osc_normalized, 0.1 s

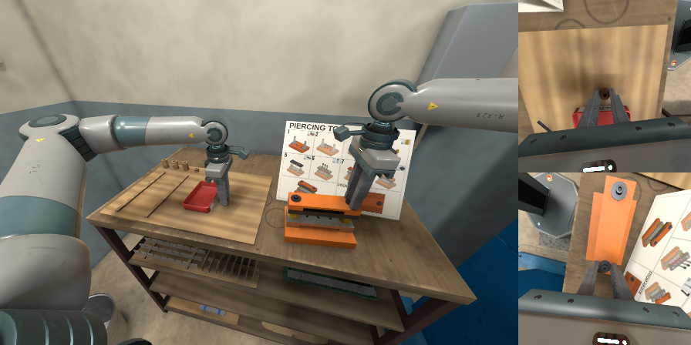R 563 -74 135, 0 0 -100, 96 28 0, 29. L 527 320 37, 0 0 -100, -97 -25 0, 23. Base. Head 22 33. Camera 137 36 462, 77 30 -55, 37 -93 0

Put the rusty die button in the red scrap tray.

[0.000, 0.000, 0.000, -0.001, 0.001, -0.357, 1.00, 0.000, 0.000, 0.000, 0.000, 0.000, 0.000, 1.00, 0.000, 0.000, 0.000, 0.000, 0.000]
